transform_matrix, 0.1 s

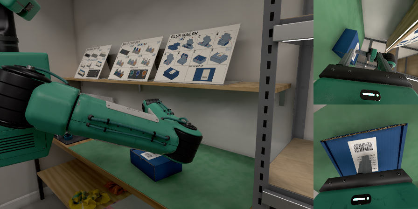R 559 -10 82, 1 0 -100, 0 100 0, 0. L 473 166 161, 79 -57 -21, 17 -13 98, 73. Base. Camera 73 -781 473, 54 82 -19, 83 -55 -3
right matrix: -1.000 -0.003 0.014 0.559 -0.003 1.000 -0.003 -0.010 -0.014 -0.003 -1.000 0.082; gripper: 0.000
left matrix: 0.588 0.167 0.792 0.473 0.809 -0.132 -0.573 0.166 0.009 0.977 -0.212 0.161; gripper: 0.073
base: 0.000 0.000 0.000

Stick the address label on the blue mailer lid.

right matrix: -1.000 -0.006 0.006 0.533 -0.006 1.000 -0.001 -0.010 -0.006 -0.001 -1.000 0.093
left matrix: 0.666 0.155 0.730 0.484 0.746 -0.152 -0.648 0.202 0.011 0.976 -0.217 0.173; gripper: 0.103
